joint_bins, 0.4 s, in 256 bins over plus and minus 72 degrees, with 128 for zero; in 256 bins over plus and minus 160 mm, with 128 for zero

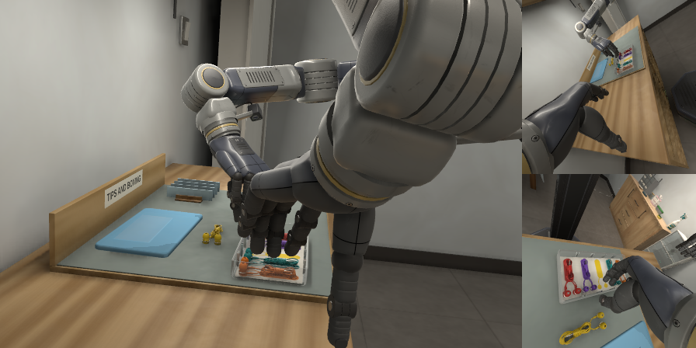R joints 17 80 -91 63 119 -89 -98, 454 -24 67, 0 1 -100, -79 62 1, 26, tips 15 26 125, 24 67 126, 7 68 125, -10 40 66, -21 39 59. L joints 16 107 113 91 -96 -115 -165, 349 393 145, 8 -18 -98, -40 89 -20, 96, tips 15 12 123, 21 -106 124, 4 -106 125, -13 -107 122, -28 -104 102. Torso joints 509. Base. Camera 358 780 313, 10 -97 -21, -99 -11 8

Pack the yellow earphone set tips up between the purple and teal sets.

111 131 124 98 122 101 78 71 128 128 128 128 128 128 128 128 128 128 128 128 128 128 128 128 128 128 128 128 128 128 255 128 128 128 128 128 128 128 128 128 128 128 128 128 128 128 128 128 128 128
